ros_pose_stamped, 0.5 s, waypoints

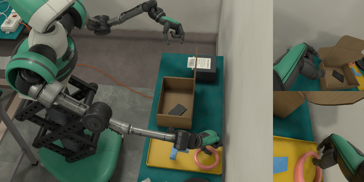R 767 -230 31, 40 -8 -91, 58 79 19, 16, tips 15 25 125, 15 68 126, 6 44 74, -10 40 66, -21 39 60. L 563 207 230, 17 -82 -55, -98 -20 -1, 29, tips 15 -16 124, 15 -77 125, 6 -43 74, -10 -40 66, -22 -39 59. Base. Camera 682 -970 1236, -18 64 -75, 98 17 -9
right_pose: {position: {x: 0.7666, y: -0.2298, z: 0.0314}, orientation: {x: 0.319, y: 0.924, z: 0.030, w: 0.206}}
right_gripper: {position: 0.0165}
right_thumb: {thumb_x: 0.0152, thumb_y: 0.0246, thumb_z: 0.1246}
right_index: {index_x: 0.0153, index_y: 0.0684, index_z: 0.1258}
right_middle: {middle_x: 0.0061, middle_y: 0.0437, middle_z: 0.0740}
right_ring: {ring_x: -0.0099, ring_y: 0.0402, ring_z: 0.0662}
right_little: {little_x: -0.0209, little_y: 0.0395, little_z: 0.0597}
left_pose: {position: {x: 0.5632, y: 0.2066, z: 0.2301}, orientation: {x: 0.680, y: -0.560, z: 0.368, w: 0.297}}
left_gripper: {position: 0.0290}
left_thumb: {thumb_x: 0.0151, thumb_y: -0.0164, thumb_z: 0.1242}
left_index: {index_x: 0.0147, index_y: -0.0772, index_z: 0.1255}
left_middle: {middle_x: 0.0062, middle_y: -0.0435, middle_z: 0.0743}
left_ring: {ring_x: -0.0099, ring_y: -0.0403, ring_z: 0.0660}
left_little: {little_x: -0.0217, little_y: -0.0390, little_z: 0.0591}
base: {forward: 0.0000, left: 0.0000, turn_left: 0.000}

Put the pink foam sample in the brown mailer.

right_pose: {position: {x: 0.7675, y: -0.2299, z: 0.0236}, orientation: {x: 0.320, y: 0.924, z: 0.030, w: 0.207}}
right_gripper: {position: 0.0012}
right_thumb: {thumb_x: 0.0153, thumb_y: 0.0342, thumb_z: 0.1246}
right_index: {index_x: 0.0165, index_y: 0.0553, index_z: 0.1259}
right_middle: {middle_x: 0.0061, middle_y: 0.0437, middle_z: 0.0742}
right_ring: {ring_x: -0.0099, ring_y: 0.0403, ring_z: 0.0660}
right_little: {little_x: -0.0212, little_y: 0.0392, little_z: 0.0595}
left_pose: {position: {x: 0.5630, y: 0.2066, z: 0.2304}, orientation: {x: 0.680, y: -0.560, z: 0.368, w: 0.297}}
left_gripper: {position: 0.0287}
left_thumb: {thumb_x: 0.0148, thumb_y: -0.0160, thumb_z: 0.1243}
left_index: {index_x: 0.0147, index_y: -0.0772, index_z: 0.1249}
left_middle: {middle_x: 0.0062, middle_y: -0.0429, middle_z: 0.0745}
left_ring: {ring_x: -0.0107, ring_y: -0.0404, ring_z: 0.0663}
left_little: {little_x: -0.0215, little_y: -0.0390, little_z: 0.0590}
